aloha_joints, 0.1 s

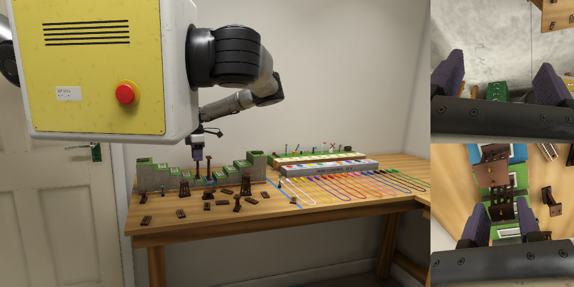R joints 80 17 -106 86 -100 72 -40, 524 -37 133, 0 -2 -100, -92 -38 1, 38. L joints 16 125 11 116 133 -98 28, 302 410 602, 0 0 -100, 0 -100 0, 94. Torso joints 652. Base. Camera -502 -285 444, 96 16 -24, 16 -99 0
[0.281, 2.179, 0.194, 2.028, 2.327, -1.708, 0.484, 1.00, 1.392, 0.296, -1.846, 1.503, -1.739, 1.258, -0.700, 0.40, 0.652, 0.000, 0.000, 0.000]

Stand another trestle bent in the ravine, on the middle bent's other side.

[0.280, 2.179, 0.194, 2.028, 2.327, -1.707, 0.484, 1.00, 1.406, 0.301, -1.839, 1.516, -1.730, 1.270, -0.697, 0.40, 0.653, 0.000, 0.000, 0.000]
